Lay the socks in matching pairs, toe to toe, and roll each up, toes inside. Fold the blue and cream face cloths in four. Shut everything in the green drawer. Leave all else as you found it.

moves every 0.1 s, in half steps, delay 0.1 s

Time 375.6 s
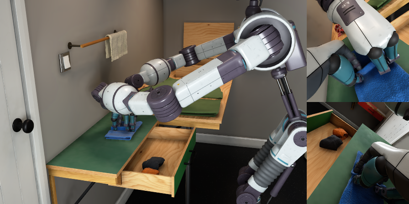C518 R465671668500600500473500404005t520541654i530569654m505565656e551594766 L445672674499600500473500404006t522460654i530432655m506434655e507605566

Rt503523493i499485495m501494496 Lt502475492i499516494m501507496
R500508502t503524492i499485494m501493496 Lm501508496
Rm501492496 Lt502476492
Li499515494
R500510502
Rm500492496
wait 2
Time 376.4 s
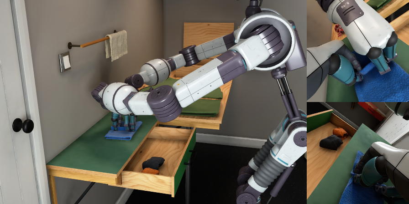C518 R465671668500600500473500404002t520544653i529566654m506566655e551594766 L445673674500600500473500404002t521457654i529434655m506435654e507605566

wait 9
R500508500
R500506500
R500504502 L498502498
R500500502 L498500498
R500496500 L496496501
R500492500 L498492500i500516494
R500488502 L498488500
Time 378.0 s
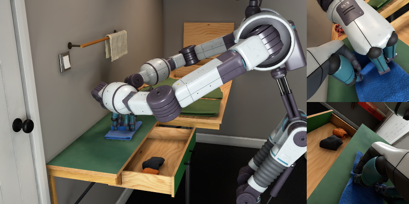C518 R465670668500600500473500404002t520544653i529566654m506566655e551593766 L445671674500600500473500404002t521457654i529434655m506435654e507605566

R502486500 L500486498
R502484500500502500500 L500482500t502476492
R502482500 L500480500500502498500
R500480500 L500480500
R500478500 L500480500m500508497
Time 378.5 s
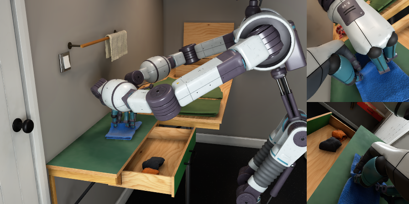C518 R465665668500600500472500404001t520544653i529566654m506566655e551591768 L445666674500600500472500404002t522457654i529434655m506436654e506603565

R502478500 L500478498
R502476500 L500476498
R502476500 L500476500t502475491i500516493
R502476500e495482503 L500476502
R502478500 L500476502
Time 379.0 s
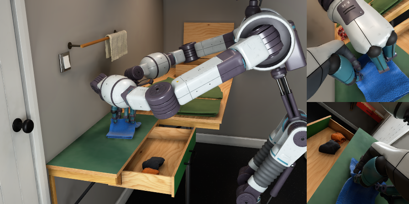C518 R465659668500600500472500404001t520544653i529566654m506566655e550588769 L445660674500600500472500404001t523457654i531435655m506437654e505600564

R500478500 L502478500
R502480500 L502480500i498516494
R500480500 L500480500
R500488500 L500488500
hold
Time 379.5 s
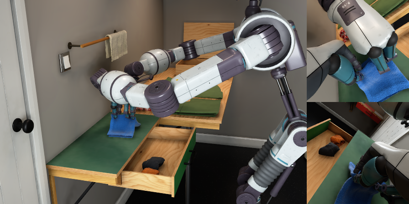C518 R466653668500600500472500404001t520544653i529566654m506566655e550585770 L445655674500600500472500404001t523457654i531435655m506437654e504599563

hold
hold
hold
R500490500 L502488500e497490495
R502476502 L502476502e496486491
R507462503 L507464503e496484491
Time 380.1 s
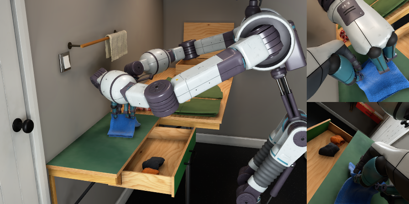C518 R466653668500600500472500404001t520544653i529566654m506566655e550585770 L446654674501600500472500404001t523457654i531435655m506437654e504598563

R513458503 L513460503500500500500e497486488
R516460507 L517460504e499486488
R522468507 L524468507
R533476509502500498500 L535476511500500500500
R543484511e521484528 L543482511
